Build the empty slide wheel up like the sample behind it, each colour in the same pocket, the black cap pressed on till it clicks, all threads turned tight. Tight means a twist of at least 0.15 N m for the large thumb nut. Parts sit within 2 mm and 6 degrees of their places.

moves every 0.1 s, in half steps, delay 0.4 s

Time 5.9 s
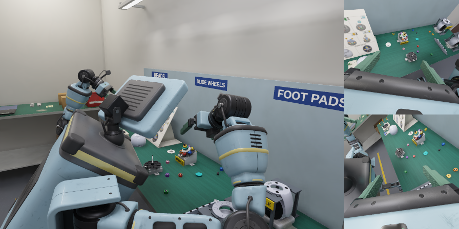C513 R525562438464561570593524527110e542588350 L433554547578563504501506400110e359590541

hold
R500496500 L500496500e493496494
R498484500e498486502 L498486500e481478484
R498470500e495474503 L498472500e474460476
R498460500e495462503 L498460500e474448476
R500452500500500498500e495456505 L498450500500500498500e483444484
R500452500e495454505 L500450500e488448489
R500460500e496462501 L500462500e489456492
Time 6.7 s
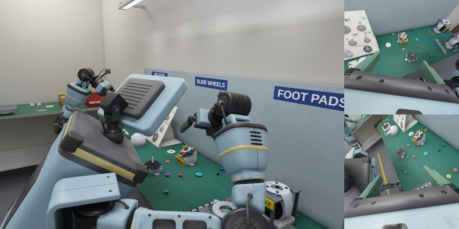C513 R524558438464561570593524527110e542585351 L432550547578563504501506400110e356585538

R500466500e496466501 L500466500e491460494
R500462500e494462499 L500462500e491456494
R500456500e494456499 L500458500e491452494
R500454500e494454501 L500454498e491450494
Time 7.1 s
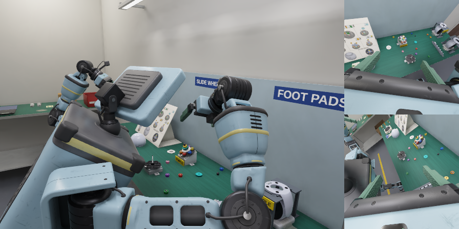C513 R524548438464561570593523527110e540575351 L432540547578562504501506400110e352573535

R500456500e494456501 L500454500e491450494
R500458500e494456499 L500456500e491450494
R500458500e494456499 L500458500e491452494
R500462500e494460499 L500462500e489454492
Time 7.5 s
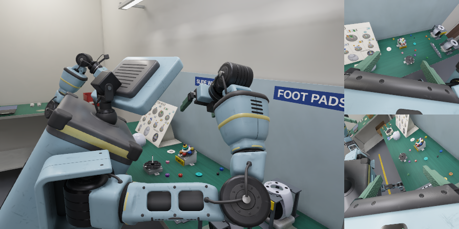C513 R524539437464561571593523527110e539566352 L432531547578562504501506400110e351563534

R502470500e494466499 L502468502e488456491
R504480501500500502500e493474494 L504478501e486462491
R504494501 L504492501500500502500e489476492
Le495492495
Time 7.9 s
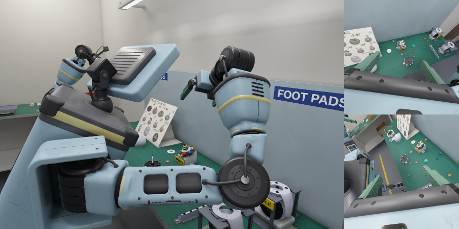C513 R524530437464561571593523527110e538556351 L432521547578562504500506400110e349552532

hold
hold
hold
hold
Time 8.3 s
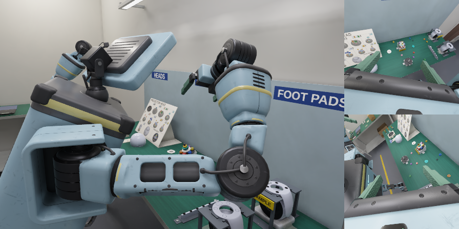C513 R525528438463561570593525527110e537554350 L433519547577563504500506400110e346547531

B500502502
B500507505
B501513509
B501518513
B501523517
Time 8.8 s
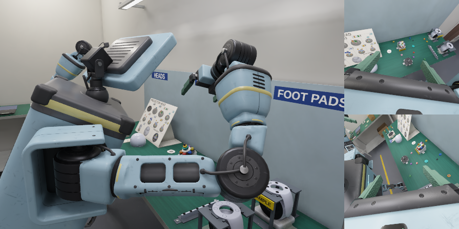C513 R525527438464561570593524527110e537553351 L433519547578563504501506400110e346547531

B501527520
B500530523
B500532525
B501534526
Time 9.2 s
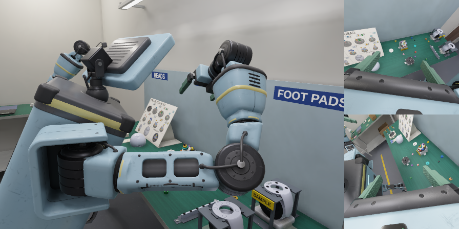C513 R522527447461561569592524530110e537553363 L427519554577563507504506400110e339547535

B501535526
B501536526
B501535526
B501533525
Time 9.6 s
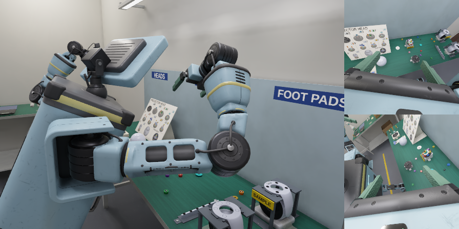C513 R515527467456561566590524537110e535553385 L412519567577563512511506401110e326547542

B501531523
B501528521
B500524518
B500519514
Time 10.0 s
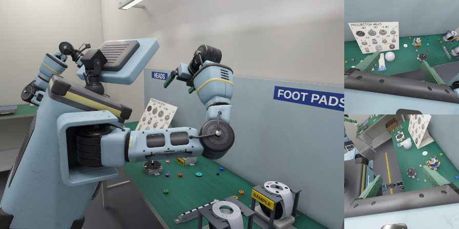C513 R505527490451561562587524544110e532553409 L394519581576563518519506402110e311547549

B501514510
B501509507
hold
hold
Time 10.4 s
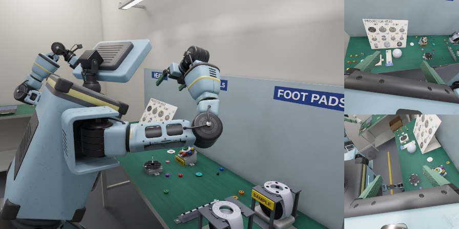C513 R496527507448561559584524549110e529553426 L380519590574563523525506403110e299547553

hold
hold
hold
hold
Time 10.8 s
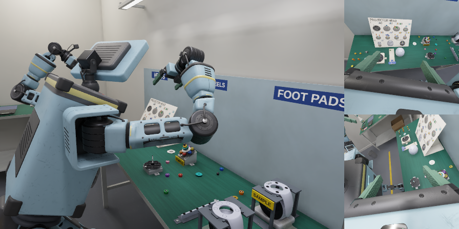C513 R493527511447561558583524550110e528553430 L376519593574563524526506404110e297547554

hold
hold
hold
L504504503
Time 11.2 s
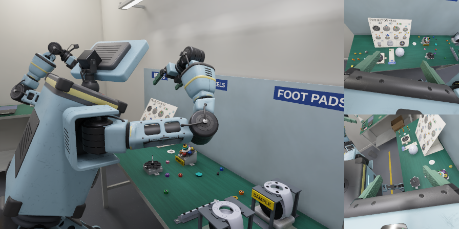C513 R494527511447561559583524550110e528553430 L376519593574563524526506404110e297547554

L512510509498502502500
L522516513497502504500e512500523
L531522517497502505500e516502532
L541528521494504507500e520500539
L550536523494504509500e526500544
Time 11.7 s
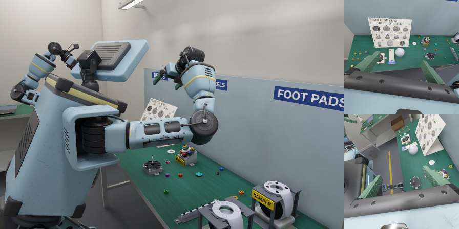C513 R493527510447561559583524550110e528553430 L377519593574563524526506404110e298546555

L561544523494506511500e531500549
L569550523494506511500e537506557
L576558520495508513500e546508563
L583566515495510513500e550510562
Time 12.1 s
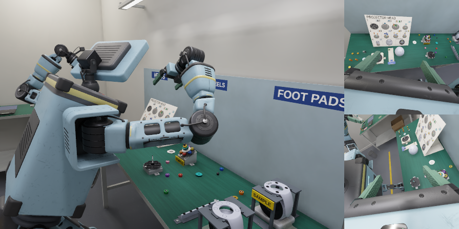C513 R493527510447561559583524550110e528553430 L384525597571567520524503403110e302547563

L591572507495510513500e557510561
L595576497497510516500e565512563
L598580490497512516500e573516562
L600584480497516514500
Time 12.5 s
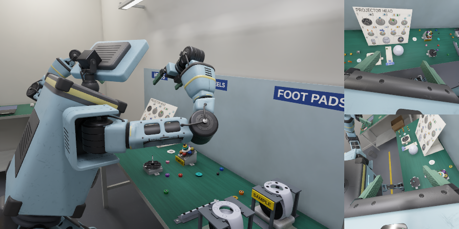C513 R493527511447561559583524550110e528553430 L400537601565575513518501402110e312548576

L599586466500516512500
L598586453501516513500e587528551
L596586442502518511500e591526542
L590584433502520509500e593530534
